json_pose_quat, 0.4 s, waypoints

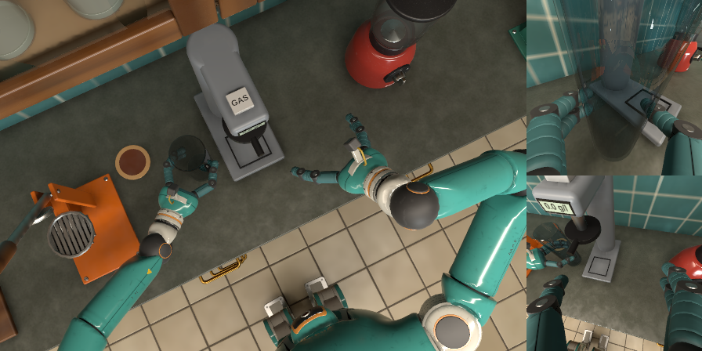R 480 -166 1210, 69 18 -70, 26 -97 0, 126, tips 0 -75 145, 12 74 146, -12 74 147. L 615 84 1006, 68 -67 -30, -70 -71 1, 67, tips 0 46 146, 12 -38 147, -12 -38 147. Camera 376 21 2043, 13 -6 -99, -44 -90 0
{"right": {"position": [0.480, -0.166, 1.210], "rotation": [0.049, -0.914, -0.122, -0.383], "gripper": 0.126, "thumb": [0.000, -0.075, 0.145], "index": [0.012, 0.074, 0.146], "middle": [-0.012, 0.074, 0.147]}, "left": {"position": [0.615, 0.084, 1.006], "rotation": [0.228, 0.745, -0.305, 0.547], "gripper": 0.067, "thumb": [0.000, 0.046, 0.146], "index": [0.012, -0.038, 0.147], "middle": [-0.012, -0.038, 0.147]}}

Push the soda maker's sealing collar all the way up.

{"right": {"index": [0.012, 0.074, 0.147]}, "left": {"position": [0.650, 0.159, 1.004], "rotation": [0.093, 0.799, -0.117, 0.583], "gripper": 0.052, "thumb": [0.000, 0.028, 0.144], "index": [0.012, -0.022, 0.144], "middle": [-0.012, -0.022, 0.144]}}
